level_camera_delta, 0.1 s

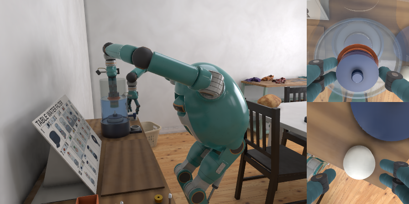R -148 374 1328, 0 100 0, -69 0 72, 63, tips 0 -41 146, 12 39 147, -12 39 147. L -228 196 1086, 2 100 0, -21 0 98, 58, tips 0 38 145, 12 -37 146, -12 -38 146. Base. Camera 438, 0 23 97, 100 2 0

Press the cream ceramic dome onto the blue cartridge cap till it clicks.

R500501500500500500501t500500500i500500500m500500500 L500493500500500500501t500500500i500500500m500500500 B500500500
